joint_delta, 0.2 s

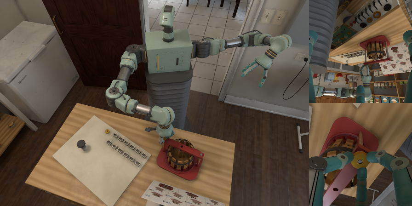R joints 95 21 -92 87 -121 110 58, 536 -76 222, 0 0 -100, -88 47 0, 23, tips 0 -22 146, 18 10 146, -13 11 145. L joints 110 107 -77 109 -98 129 22, 257 468 362, 22 -54 -82, 65 71 -29, 142, tips 0 82 147, 71 -41 147, -71 -41 147. Torso joints 492. Base. Camera 1045 -133 1279, -58 2 -81, 8 100 -4

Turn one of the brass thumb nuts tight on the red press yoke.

R500501501503499502508485t500530483i462480470m528478475 L500501501501500500500500 B500500500
